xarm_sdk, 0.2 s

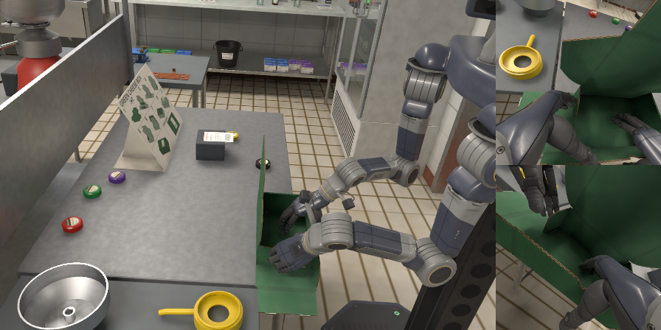R 404 1 16, 1 1 -100, 99 10 1, 96, tips 15 -12 123, 21 106 124, 4 106 125, -13 107 122, -28 103 103. L 450 145 86, -19 -74 -65, -86 -20 48, 96, tips 15 12 123, 21 -109 123, 4 -107 125, -12 -107 122, -28 -104 102. Base. Camera 588 966 840, 0 -85 -53, -100 -3 6
right.set_servo_cartesian([404.1, 0.8, 16.2, 179.3, -0.4, 95.9])
right.set_gripper_position(850)
right.move_thumb(15.2, -11.9, 123.0)
right.move_index(21.0, 105.9, 124.1)
right.move_middle(3.6, 106.4, 125.2)
right.move_ring(-13.1, 106.5, 121.6)
right.move_little(-27.7, 103.0, 103.0)
left.set_servo_cartesian([450.2, 145.0, 86.1, 143.6, -36.5, -53.5])
left.set_gripper_position(850)
left.move_thumb(14.9, 12.4, 122.9)
left.move_index(21.2, -108.6, 122.9)
left.move_middle(4.3, -106.6, 125.2)
left.move_ring(-12.5, -107.1, 121.5)
left.move_little(-28.1, -104.4, 102.2)
base.move(0.0, 0.0, 0.0)

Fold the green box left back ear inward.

right.set_servo_cartesian([401.2, -0.3, 3.5, 182.9, -0.4, 96.3])
right.move_thumb(15.5, -12.5, 123.6)
right.move_index(21.0, 106.0, 124.1)
right.move_middle(6.6, 106.4, 128.0)
right.move_ring(-12.9, 106.2, 122.0)
right.move_little(-27.9, 104.5, 102.6)
left.set_servo_cartesian([445.5, 118.4, 83.3, 150.4, -36.8, -59.0])
left.set_gripper_position(848)
left.move_thumb(15.0, 12.5, 123.3)
left.move_index(20.4, -104.4, 124.9)
left.move_middle(3.6, -105.7, 124.9)
left.move_ring(-12.6, -106.9, 121.5)
left.move_little(-28.2, -104.4, 102.2)
base.move(-0.1, 0.0, 0.0)
